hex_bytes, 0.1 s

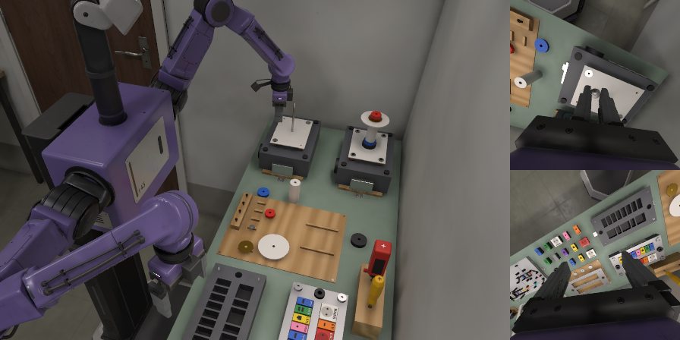R -133 719 459, 0 100 0, 55 0 83, 94. L 96 888 1295, 0 100 -1, 6 1 100, 18. Base. Camera 1092, 1 66 75, 100 -1 0

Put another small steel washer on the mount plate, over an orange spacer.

8008008008008008000007C09267EC7FF7F57E5FEE800800800
